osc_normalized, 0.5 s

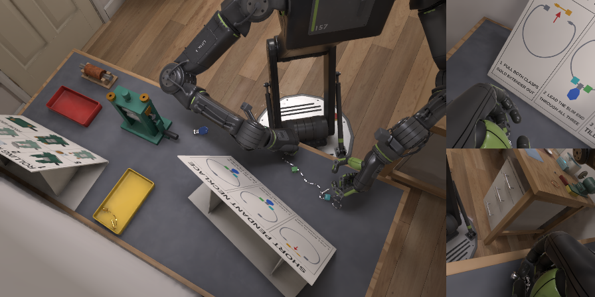R 328 -183 859, 0 0 -100, -19 98 0, 0, tips 18 36 106, 19 54 108, 7 44 63, -11 43 56, -22 42 51. L 480 -82 957, -30 -76 -58, -95 17 26, 9, tips 17 -30 106, 18 -63 108, 7 -43 75, -10 -40 66, -21 -39 60. Base. Camera 778 -302 1871, -43 -7 -90, 10 99 -12

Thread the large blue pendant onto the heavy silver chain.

[0.033, -0.139, 0.001, -0.013, -0.001, 0.421, 0.99, 0.000, 0.000, 0.000, 0.000, 0.000, 0.000, 0.000, 0.000, 0.000, 0.000, 0.000, 0.000, 0.000, 0.000, 0.000, -0.021, 0.027, -0.093, 0.392, -0.298, -0.268, 0.84, 0.000, -0.007, 0.000, 0.000, 0.000, 0.000, 0.000, 0.000, 0.000, 0.000, 0.000, 0.000, 0.000, 0.000, 0.000, 0.000, 0.000, 0.000]
